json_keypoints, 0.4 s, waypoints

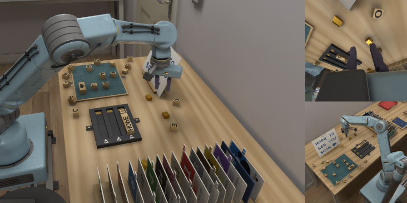R 610 -22 93, 0 0 -100, 85 -53 0, 30. Camera 303 -829 632, 27 77 -58, 95 -30 5
{"arm": {"points": [609.9, -22.8, 212.9, 589.0, -9.1, 92.9, 631.4, -35.7, 92.9]}}

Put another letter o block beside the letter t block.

{"arm": {"points": [674.9, -14.2, 176.3, 658.8, 4.6, 56.2, 693.3, -31.7, 56.4]}}
